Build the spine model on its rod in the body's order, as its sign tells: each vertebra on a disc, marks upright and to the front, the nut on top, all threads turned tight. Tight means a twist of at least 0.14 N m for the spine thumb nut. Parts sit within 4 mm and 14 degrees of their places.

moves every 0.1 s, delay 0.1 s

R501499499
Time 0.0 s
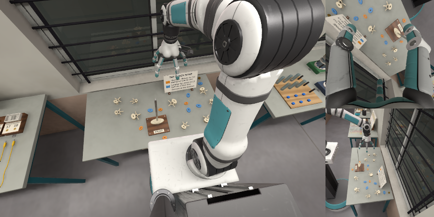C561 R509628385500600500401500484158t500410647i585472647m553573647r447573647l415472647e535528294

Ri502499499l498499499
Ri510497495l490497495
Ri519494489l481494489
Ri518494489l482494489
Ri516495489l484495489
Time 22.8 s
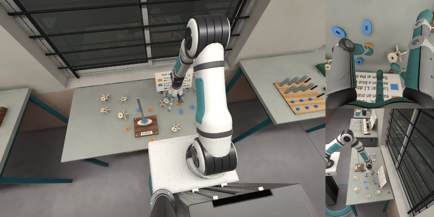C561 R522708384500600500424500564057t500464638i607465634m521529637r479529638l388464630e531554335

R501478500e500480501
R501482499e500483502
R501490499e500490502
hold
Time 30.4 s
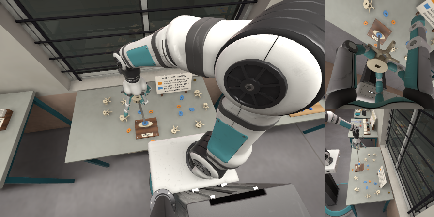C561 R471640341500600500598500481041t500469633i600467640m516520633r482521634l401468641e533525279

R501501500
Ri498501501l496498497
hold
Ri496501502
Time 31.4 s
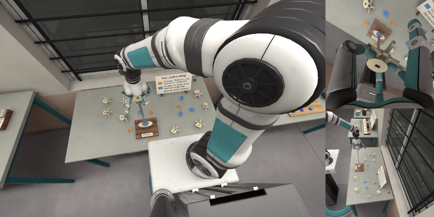C561 R471641341500600500598500482041t500469633i594469643m516520633r482521634l402468641e532525280

R501507500
R501514500
R501517500
R501517500
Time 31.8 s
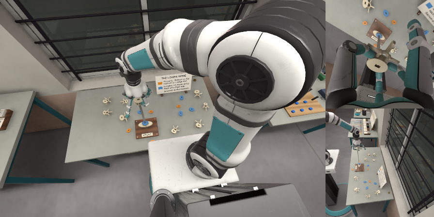C561 R471646341500600500598500482041t500469633i594470643m516520633r482521634l402468641e530526282

R501517500499500497500
R501516500499500493500
R500514500498500488500
R500512500497500485500
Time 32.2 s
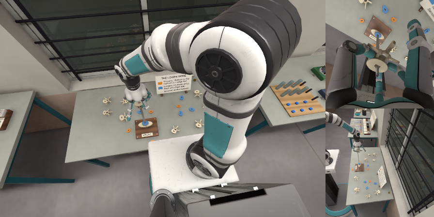C561 R471654341510599498598489481041t500469633i594470643m516520633r482521634l402468641e523528288

R499512501497500483500
R500516501497501481500
R499517501496501480500
R499517501496500481500t500504498i500500499m497497498r506493495
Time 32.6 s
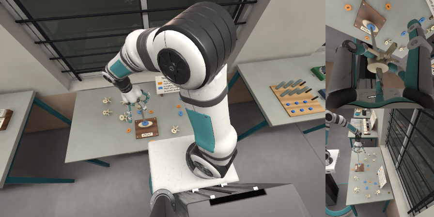C561 R471659341537593493591463482042t500469633i594470643m516522633r482523635l402468641e509535297

R498519501497500483500
R498525501497500485500
R498537500498500491500
R499547500
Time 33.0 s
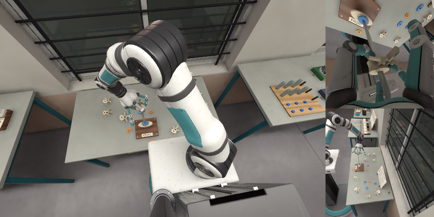C561 R471671341555583489581444484044t500471632i593470643m517523634r481525635l402468641e495547305

R499550501t500502499m496494496r507492495
R499551501i500500501
R498551501m495495497
R498550500
